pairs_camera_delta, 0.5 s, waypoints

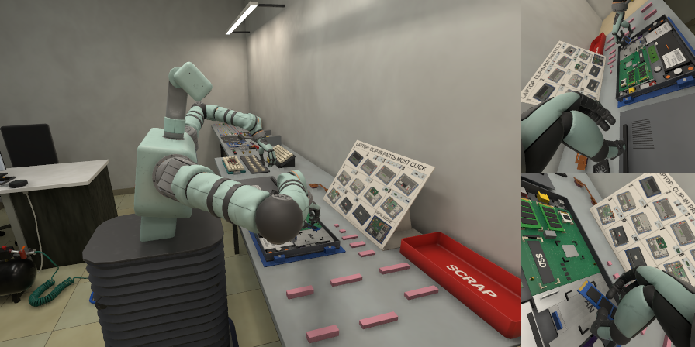R 163 177 933, 3 95 31, 80 -20 57, 10, tips 15 23 91, 15 53 92, 5 37 54. L 29 -44 1291, 3 94 33, -75 -20 63, 26, tips 13 -20 104, 18 -59 105, 4 -59 105. Base. Camera 534, -3 -95 -32

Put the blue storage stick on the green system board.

R: position x=-55 y=-14 z=+86 rotation rx=+1.1 ry=+20.3 rz=+6.4 grip=-10 thumb thumb_x=+0 thumb_y=+2 thumb_z=-2 index index_x=+0 index_y=-3 index_z=-2 middle middle_x=+0 middle_y=+0 middle_z=+0 | L: position x=+0 y=+0 z=+1 rotation rx=+0.1 ry=+0.5 rz=+0.3 grip=+1 thumb thumb_x=+0 thumb_y=+0 thumb_z=+0 index index_x=+0 index_y=+0 index_z=+1 middle middle_x=+0 middle_y=+0 middle_z=+1 | base forward=+0 left=-1 turn_left=+0.1
